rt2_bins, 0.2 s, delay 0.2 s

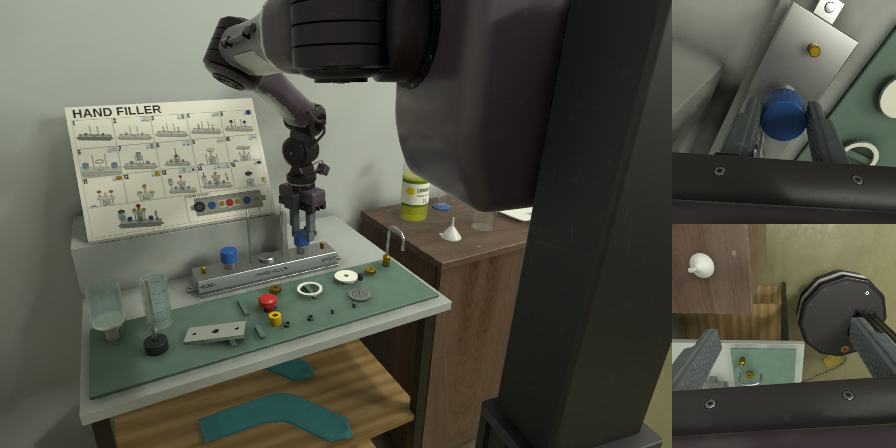R 419 -332 362, -1 0 -100, -96 -26 1, 110. L 573 150 86, 0 0 -100, -84 -54 0, 37. Camera -404 382 531, 88 -28 -39, -31 -95 1

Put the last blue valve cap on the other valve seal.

0 128 128 128 128 128 128 0 127 128 128 128 128 58 183
